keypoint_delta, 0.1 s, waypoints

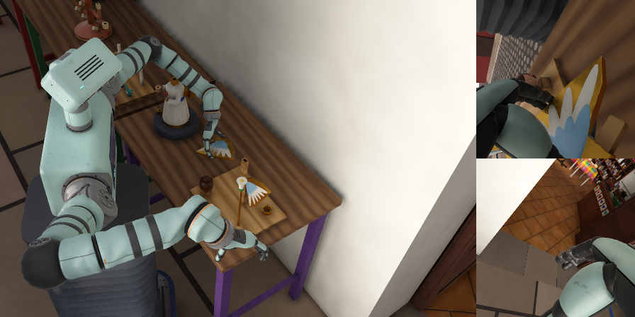R 66 943 586, 0 100 0, 99 0 15, 81, tips 13 -10 103, 18 89 104, 3 90 105. L 4 1350 1330, 48 87 -10, 45 -14 88, 81, tips 14 16 101, 18 -91 103, 3 -92 105. Base. Camera 1433, 5 73 69, 100 -6 0

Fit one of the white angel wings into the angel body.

R501500500498500500498500500 L494491473528468513550482506t497488503i499513503m500511502 B500500500
